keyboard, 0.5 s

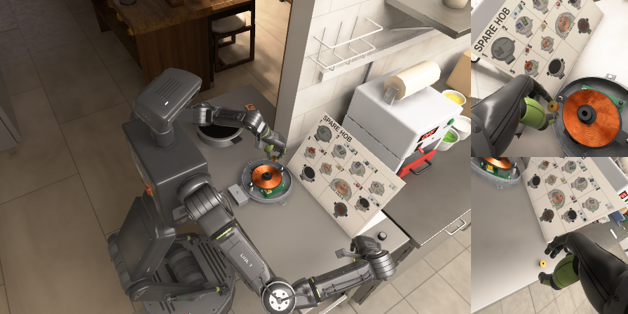R 426 1087 488, 1 100 1, 23 -1 97, 38, tips 15 20 125, 24 74 125, 7 73 125, -10 40 66, -21 39 60. L 186 1089 925, -1 100 0, -100 -1 -3, 10, tips 15 -29 124, 15 -63 126, 7 -45 63, -11 -43 56, -22 -41 51. Base. Camera 1205, 2 76 65, 100 -2 0

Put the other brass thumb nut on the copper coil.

L> d34 f34 s3 e1 x10
